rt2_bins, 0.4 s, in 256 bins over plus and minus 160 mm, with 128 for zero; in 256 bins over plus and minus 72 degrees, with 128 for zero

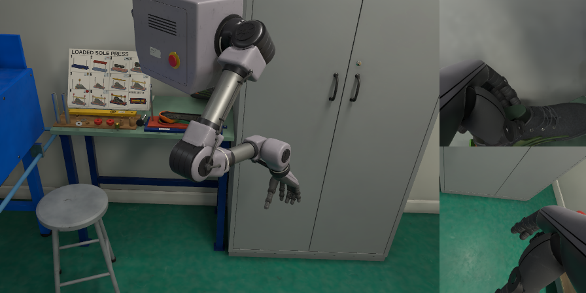R 142 -299 848, -28 -9 -96, 96 6 -29, 96, tips 15 -12 123, 26 105 124, 5 106 125, -16 106 122, -40 102 103. L 633 567 890, 23 -13 -96, -70 -71 -7, 20, tips 14 -30 124, 22 -63 125, 5 -67 125, -11 -40 59, -27 -38 55. Base. Camera -769 -889 1691, 62 59 -51, 71 -71 4

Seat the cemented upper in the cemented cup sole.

0 128 128 128 128 128 128 0 128 128 128 128 128 128 128 128 128 128 128 128 128 128 128 128 128 134 128 128 128 241 129 127 128 128 128 128 128 128 128 128 127 127 128 127 125 128 128 128
